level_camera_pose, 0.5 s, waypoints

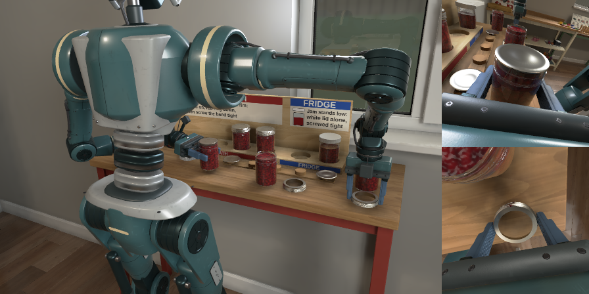R 379 505 877, 0 100 -1, 88 -1 -47, 72. L -57 465 1149, 82 18 -55, -56 1 -83, 67. Base. Camera 531, -2 36 93, 100 5 0
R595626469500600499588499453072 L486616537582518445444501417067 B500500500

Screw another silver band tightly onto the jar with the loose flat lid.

R586619454500600499588499453061 L482614531581517445444500417057
